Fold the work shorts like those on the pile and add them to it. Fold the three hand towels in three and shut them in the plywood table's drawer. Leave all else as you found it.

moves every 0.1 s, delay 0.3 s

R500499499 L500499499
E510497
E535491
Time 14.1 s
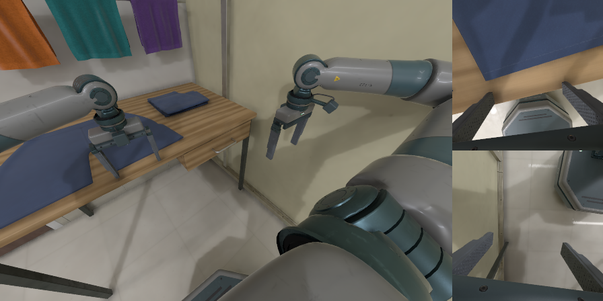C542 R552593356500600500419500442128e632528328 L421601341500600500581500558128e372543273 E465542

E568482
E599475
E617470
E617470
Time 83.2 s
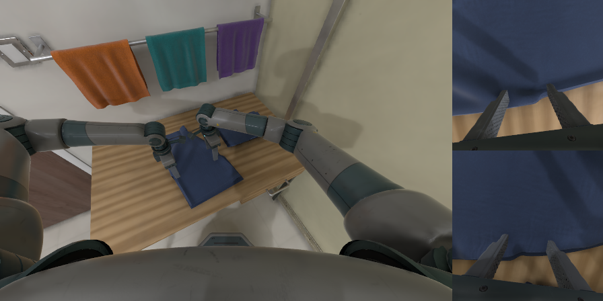C554 R481666365500600500451500587072e560595333 L437666340500600500549500413072e364569309 E500554

R500506500 L502506500
R501505500 L501505499
R501503499 L501503499
hold
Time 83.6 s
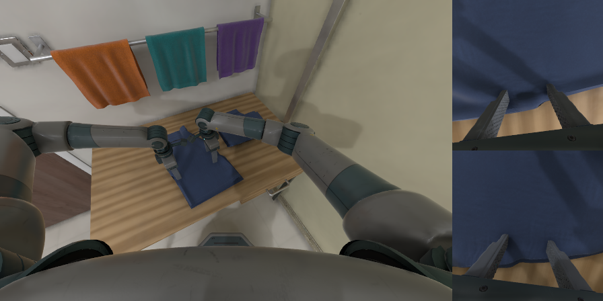C554 R480671364500600500451500587072e559597332 L437671340500600500549500413072e365571309 E500554

R501501499500500500490 L501501499500500500490
R501501499500500500490 L501501499500500500490
hold
hold
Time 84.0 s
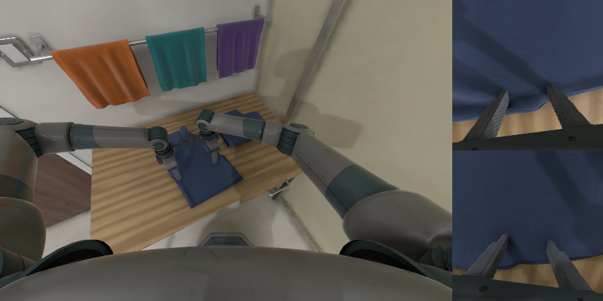C554 R480673365500600500451500587072e558598332 L437672340500600500549500413072e365571310 E500554

R501501499500500500493 L501501499500500500493
hold
hold
hold
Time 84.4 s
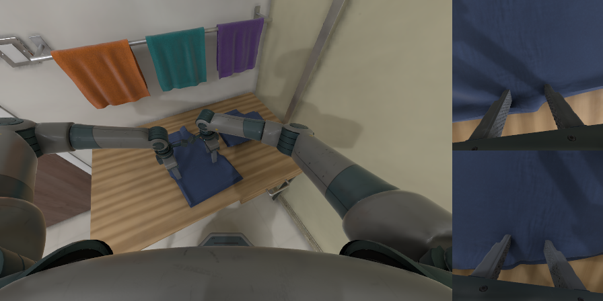C554 R480673365500600500451500587063e558598332 L437672341500600500549500413062e365572310 E500554

R501501499500500500492 L500501498500500500493
hold
R501501499500500500493 L500501498500500500492
hold
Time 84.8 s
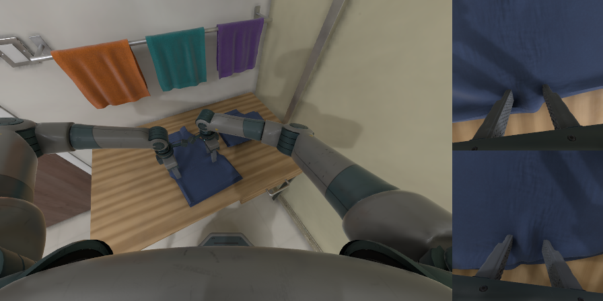C554 R480673365500600500451500587048e558598332 L437672341500600500549500413049e365572310 E500554

R501501499500500500492 L501501499500500500492
hold
R501501499500500500493 L501501499500500500493
hold
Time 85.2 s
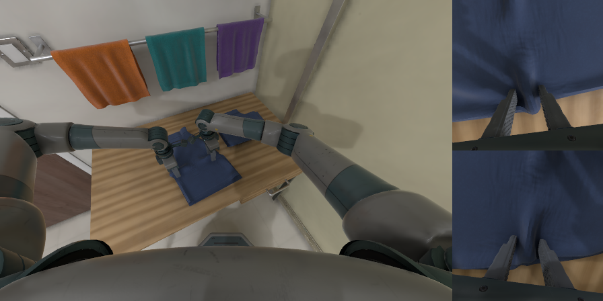C554 R480673365500600500451500587034e558598332 L437672341500600501549500413033e365572310 E500554

R501501499500500500492 L500501498500500500492
hold
R502501499500500500492 L500501498499500500492
hold
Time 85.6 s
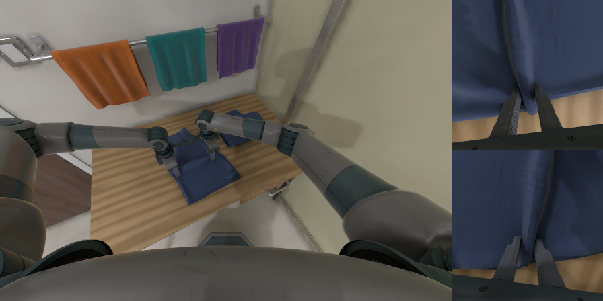C554 R480673365500600500451500587020e558598332 L437672341500600501549500413020e365572310 E500554

R502501499
hold
R501501499500500500493 L500501499500500501493
hold
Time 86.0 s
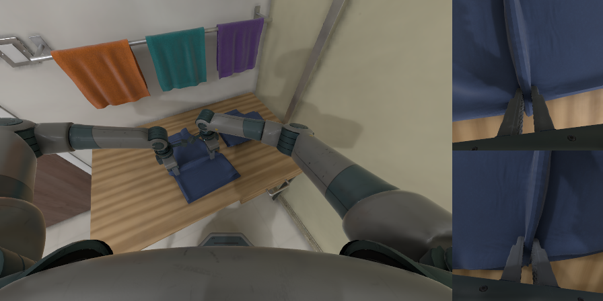C554 R480673365500600500451500587014e558597332 L437672340500600500549500413014e365572310 E500554

hold
L501501499500500500500
R502501499500500500495 L501501499500500500495
hold
